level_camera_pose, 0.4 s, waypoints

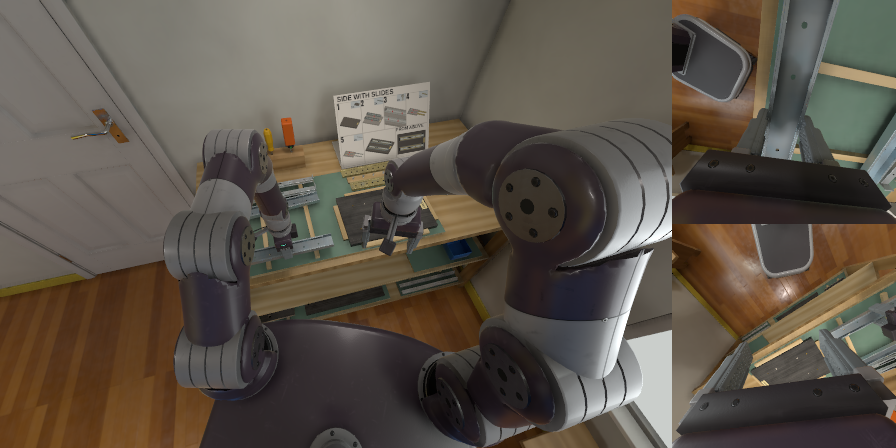R 120 558 318, 0 100 0, -99 0 15, 94. L -163 799 435, 0 100 0, -25 0 97, 45. Base. Camera 891, 0 83 56, 100 0 0
R530640330500600500401500515094 L459700359500600500475500597045 B500500500

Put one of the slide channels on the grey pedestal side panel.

R530640329500600500401500515094 L459699359500600500475499597039 B503506480
